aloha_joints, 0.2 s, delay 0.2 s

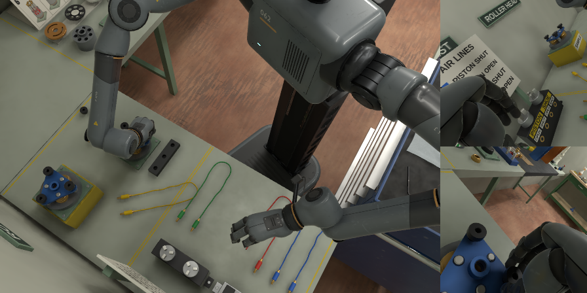R joints 86 36 -123 64 -63 83 -3, 492 -202 941, 0 0 -100, -80 -60 0, 18, tips 16 30 123, 25 65 124, 6 65 124, -13 40 61. L joints -23 104 -20 127 -54 -17 133, 448 262 1070, 37 -9 -93, -84 39 -37, 36, tips 17 -21 124, 26 -73 125, 6 -73 125, -13 -40 67. Torso joints 816. Camera 598 357 2023, -24 -32 -92, -78 62 -1
[-0.399, 1.820, -0.356, 2.218, -0.948, -0.291, 2.326, 0.37, 0.017, -0.021, 0.124, 0.026, -0.073, 0.125, 0.006, -0.073, 0.125, -0.013, -0.040, 0.067, 1.493, 0.624, -2.150, 1.124, -1.098, 1.456, -0.049, 0.19, 0.016, 0.030, 0.123, 0.025, 0.065, 0.124, 0.006, 0.065, 0.124, -0.013, 0.040, 0.061, 0.816]

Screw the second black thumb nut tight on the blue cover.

[-0.410, 1.825, -0.345, 2.218, -0.959, -0.294, 2.340, 0.37, 0.017, -0.021, 0.124, 0.026, -0.073, 0.125, 0.006, -0.073, 0.124, -0.013, -0.040, 0.067, 1.385, 0.720, -2.063, 1.045, -0.855, 1.445, 0.305, 0.03, 0.021, 0.064, 0.108, 0.024, 0.047, 0.118, 0.006, 0.049, 0.117, -0.013, 0.041, 0.057, 0.817]
